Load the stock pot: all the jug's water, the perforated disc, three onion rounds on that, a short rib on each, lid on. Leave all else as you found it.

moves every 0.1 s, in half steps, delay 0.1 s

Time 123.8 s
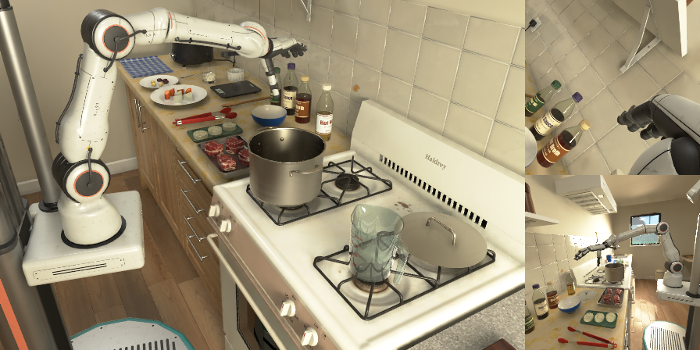C531 R518627629535588533528457586136t518474671i532667669m506674673r480666667l455658639e411566515

Rt503509504i501486506m502478504r505400437l514403473
Rr504443426l511428436
Rr502487460l504471445
Rr501500489l500498472
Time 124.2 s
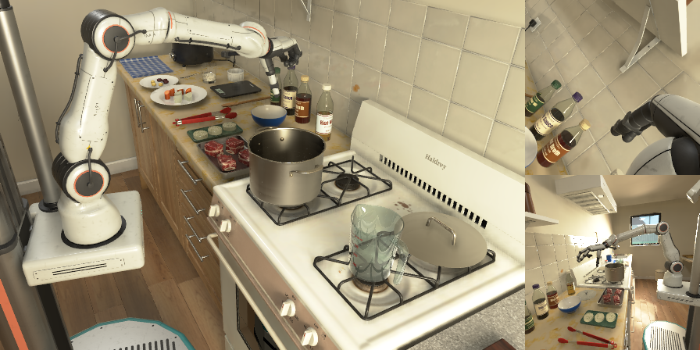C531 R518627629535588533528457586136t521484675i533647678m508650678r486556602l470554600e410566515

Rr500500497l500501493
R499506498498500501500t500509501i500496500m501495500r500501494l501501496
R503526500494500505500t500514501i500490500m501489500
R507548502489500509500t500516501i501490500m500488500
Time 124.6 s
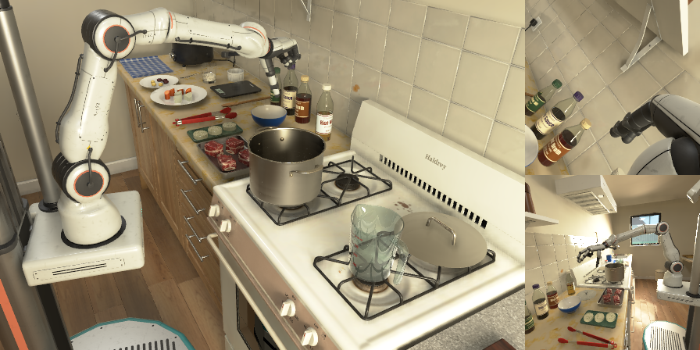C531 R519628629534588532529458586133t522490676i533642679m509647678r486557595l470556585e411566516

R509568505483500511500t500513500m500488500
R511576507482500513500t500514500i500493499m500488500
R512582508480500514500t500514500i500490499m500488500
R512584508482502515500t500514500i500489500m500488500
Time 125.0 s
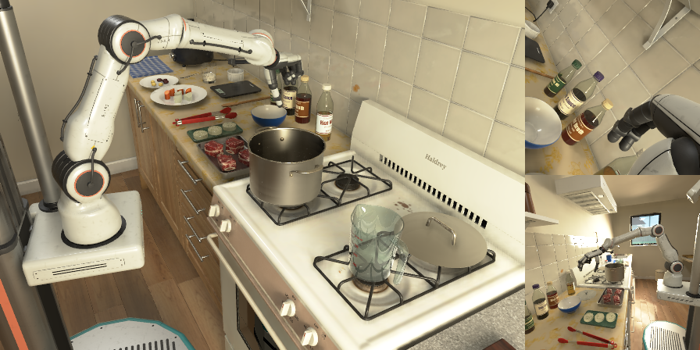C531 R521645631526595520532472591100t521509676i534630678m509630678r486557594l470556585e418570521

R511584507482502515500t500511500i500488500m500488500
R511580507480500514500t500510500i500487500m500488500
R511578507482500513500t500509500i500488500m500488500
R511572507483500511500t500508500i500488500m500488500
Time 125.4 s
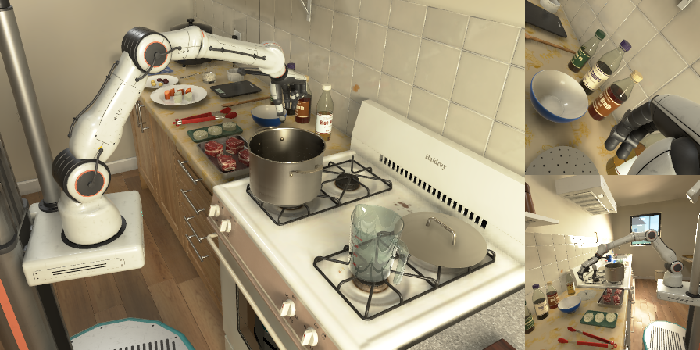C531 R523664632514599505535490593070t521523676i534614678m509614678r486557594l470556585e428579530

R507554505488500507500t500508500i500488500m500488500
R504530502494500505500t500497500i500498500m500498500
R499510498t500504499i500498499m500498499r500500498l500500499
Rt500501500i500496500m500496500r499500500l500499500
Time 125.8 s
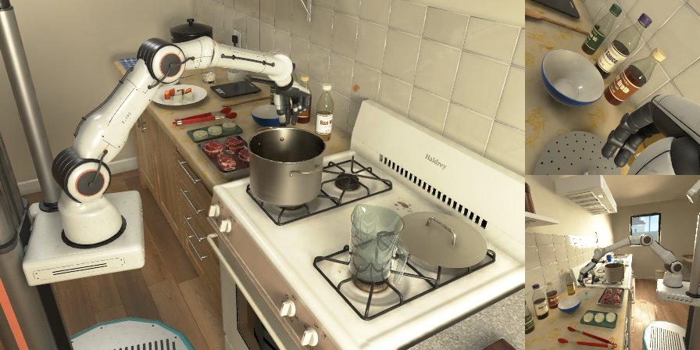C531 R524675633508600497535500594054t521528677i534604678m509604678r486557594l470556585e435588537

Rt500503500i500496500m500496500r500500501l500499500
Rt500503501i500497501m500496501r500500501
Rt500501500i499500500m500499500
Rt500508499i499496499m500496499r500501497l500501498
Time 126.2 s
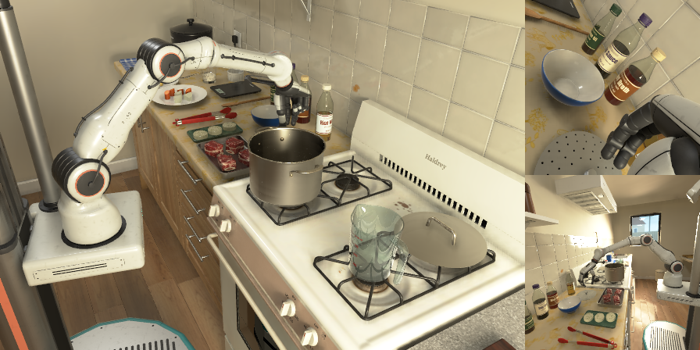C531 R524675633508600497535500594046t521533677i534600678m509599678r486557594l470555585e435588537

R501502502t500501500i500499500m500499500r500501500l500501500
R508516509t500506499i500497500m500497499r500500499l501501499
R511530517t500498501i501500501m500501501r500500501l501500501
R512540521
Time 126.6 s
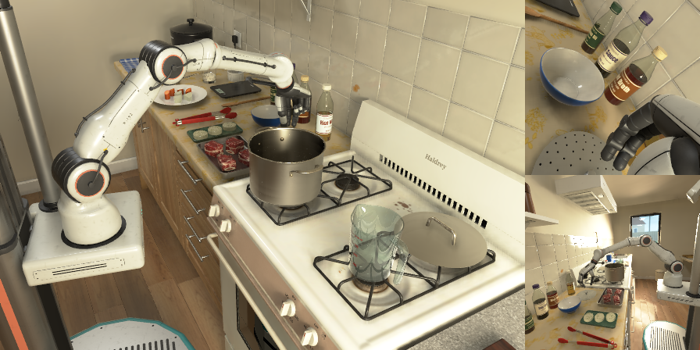C531 R526677635508600497535500594038t522537676i533597678m509597677r486557593l470556584e436589538

R512540521
R510542518m500501500
R507542512
R503534503
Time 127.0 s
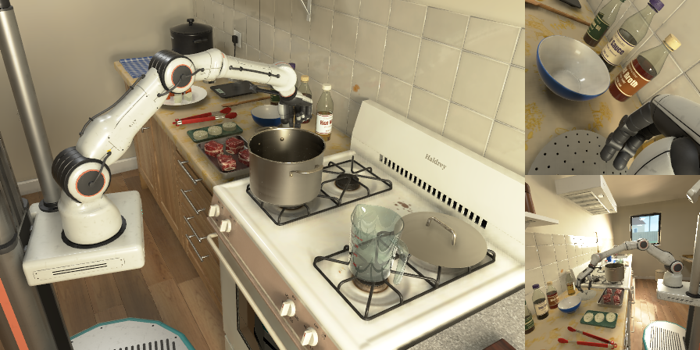C531 R528687639508600497535500594042t521535677i534598678m509598678r486557594l470556584e440597542

R500522497
R499508496
R499502498
R499498498
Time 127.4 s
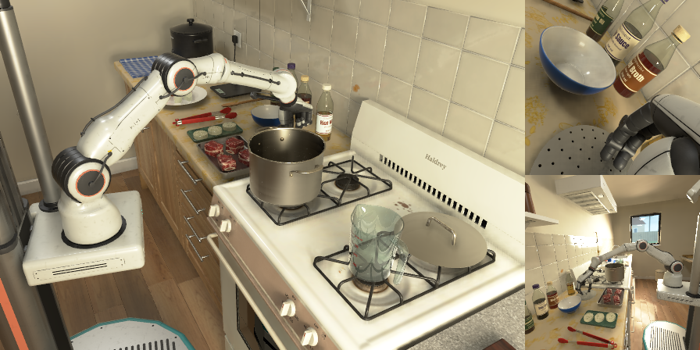C531 R529692640508600497535500594042t521534677i534598678m509598678r486557594l470556584e441599543

hold
R497498497
R497502497
R499506498499500498500
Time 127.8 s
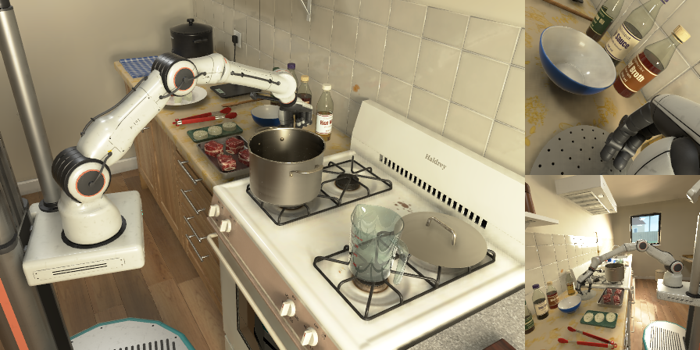C531 R529692640508600497535500594042t521534677i534598678m509598678r486557594l470556584e441599543

R499508498
R497508497
R499508496
R497498497
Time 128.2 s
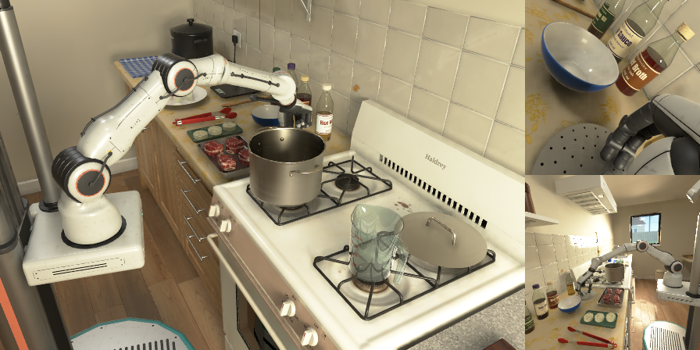C531 R529694640509600497535500594042t521534677i534598678m509598678r486557594l470556584e441599544

R499496496
hold
hold
R499498498i500500499
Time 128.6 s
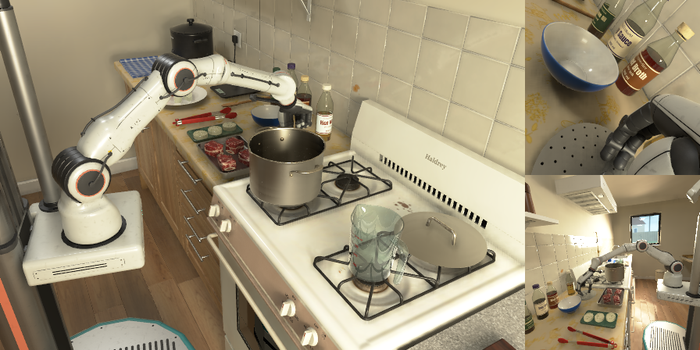C531 R529694640509600497535500594042t521534677i534598678m509598678r486557594l470556584e441599544

hold
Rt500504500i500496500m500497500
Rt500507500m500494500
Ri500496501
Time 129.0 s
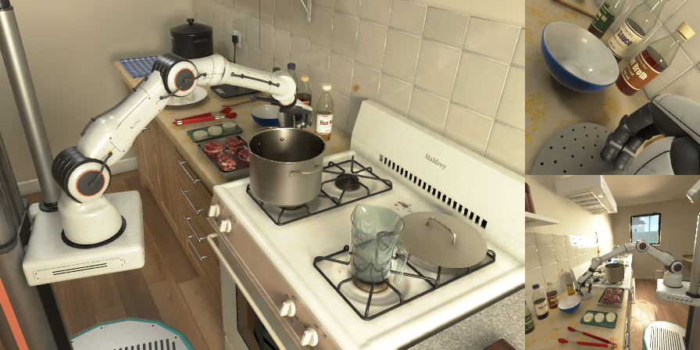C531 R529694640509600497535500594038t521537677i534596678m509597678r486557594l470556584e441600544

Rt500506500i500494500m500494500
Rt500505500i500494500m500494500
Rt500505500i500493500m500494500
Rt500500499i500494500m500494500
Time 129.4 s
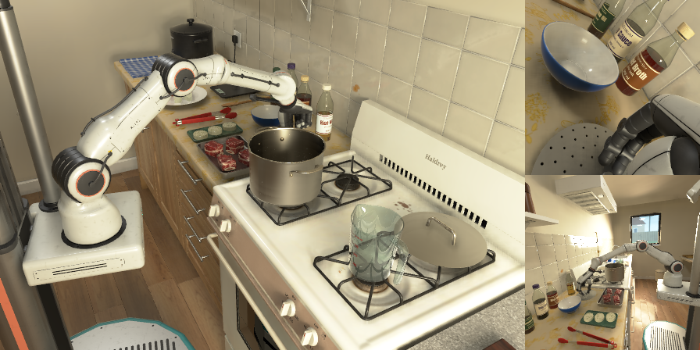C531 R529694640509600497535500594025t522543677i534589678m509589678r486557594l470556584e441599544

Ri500493499m500494499
Ri500493500m500494500
Ri500494500m500495500
Ri500495500m500495500
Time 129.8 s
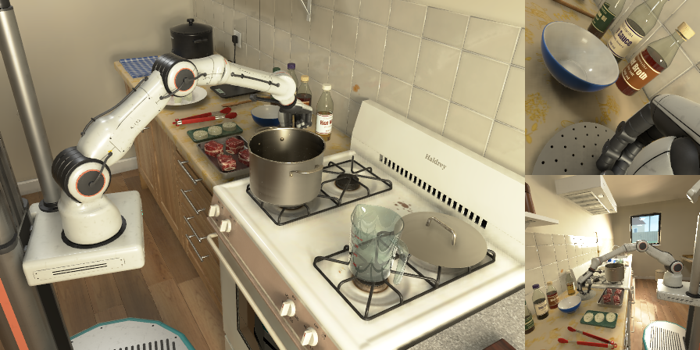C531 R529694640509600497535500594017t521543676i534581678m509581678r486557594l470556584e441600544

Ri500495500m500495500
Ri499499500m500495500
Rt500504500i499497499m500499499
Rt501510498i498495498m500498498r500500497l500500497
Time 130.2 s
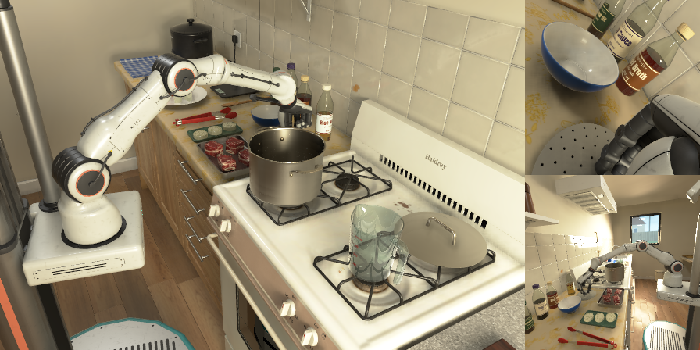C531 R529694640509600497535500594013t521542676i534577679m509575678r486557594l470556584e441600544

Rt501514496i499493497m499497497r500500496l501500496
Rt501513497r500500496
Rt501513497i498491497m500495498r500500496l501501496
R497492497r500500496
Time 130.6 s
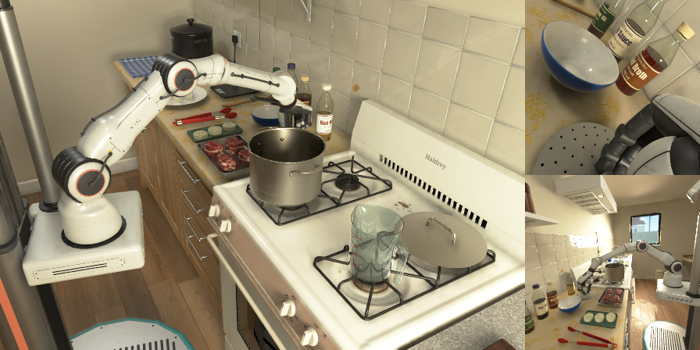C531 R529694640509600497535500594009t521545676i534577678m508575676r486557589l470556581e441600544

R497474497m500496499r500501496l500501497
R500452497r500501496l500501497
R500424497500504500500t502514496i498490496m499495498r499501496l500501497
R499404496500506500500t502516495i498489496r499501496l500501497
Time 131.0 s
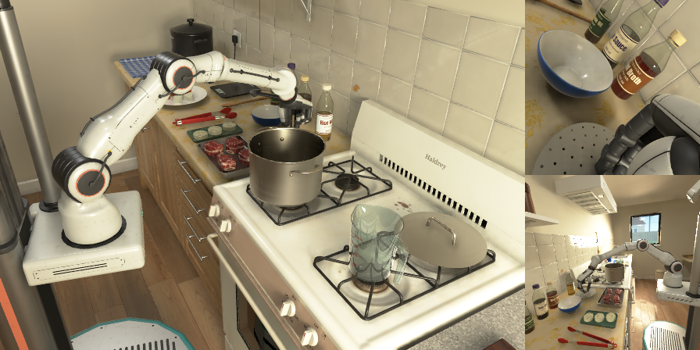C531 R529687640509600497536500593009t521545676i534577679m509574677r486558584l470558576e440598543

R496386485500510500500t502518495i497488496m500494498l500501497
R495378473500516500500i497489496r500502498
R493380457500518500500m500494497r500502498l500501498
R491382442498518501500
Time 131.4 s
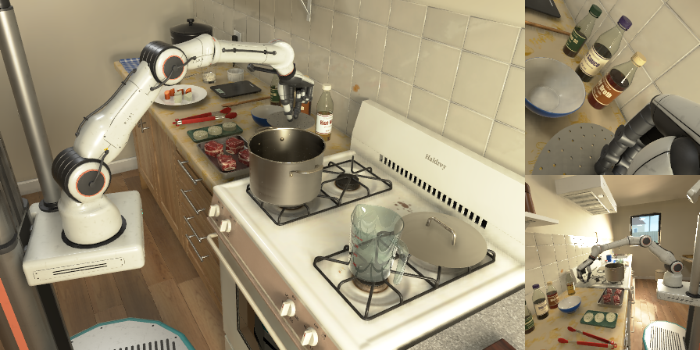C531 R528663636508600497544499590008t521546676i535577679m509574677r486559581l469559573e436590539

R489388431498520501500
R487394425498522501500
R484408412498524501500
R484424396497524500500
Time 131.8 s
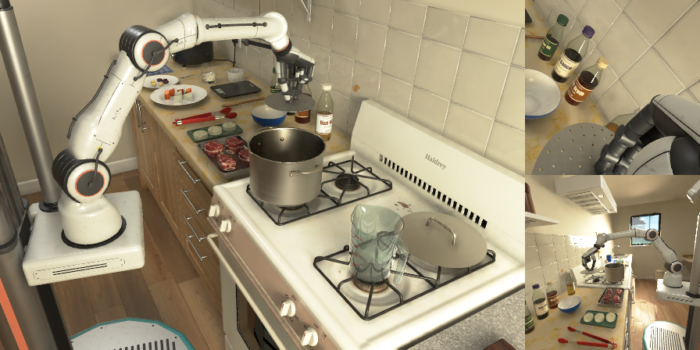C531 R526640621507600496558499581008t521546676i535576679m509574677r486560580l469559572e427578529

R482450385497526500500
R481470378498528501500
R482488372497526503500
R480498370497526503500
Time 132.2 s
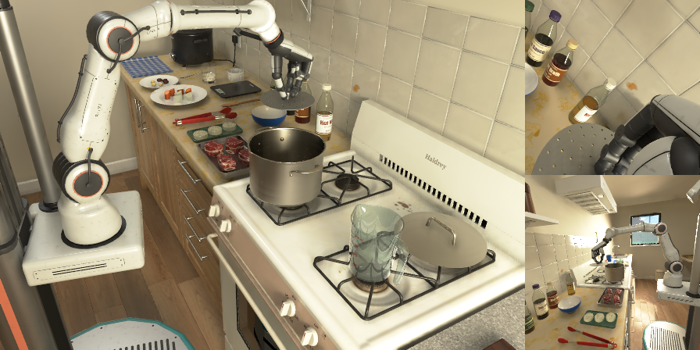C531 R522631599507600495572498570008t521546676i535576679m509574677r486560580l469559572e413567515

R480504370497526503500
R480504370496526501500
R479504372496526501500
R480504379496526501500t503518495i496488496m499495498r499501499
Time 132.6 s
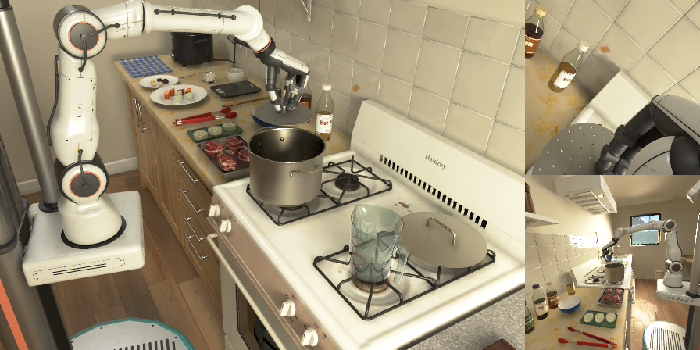C531 R518631568505600494585499552008t521546676i535576679m509574677r486560580l469559572e399561503

R484504393497522503500
R487504412497518503500
R489502434496514501500
R493500457497508500500
